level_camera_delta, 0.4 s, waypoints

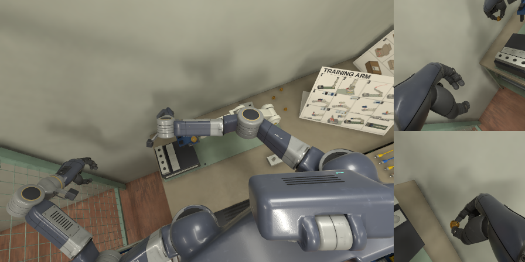R -228 819 404, 22 96 19, -65 1 76, 2, tips 15 35 124, 16 60 125, 7 45 63, -10 43 56, -22 42 51. L -510 705 147, 0 100 0, -10 0 -100, 34, tips 15 -22 124, 24 -71 125, 6 -71 125, -10 -40 66, -21 -39 60. Base. Camera 1065, -12 91 40, 99 13 0

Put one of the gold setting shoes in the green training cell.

R462570455499489502498t501510497i502490497m500500500r500500500l501500500 L500500500500500500501t500500500m500500500r500500500l500500500 B500500500
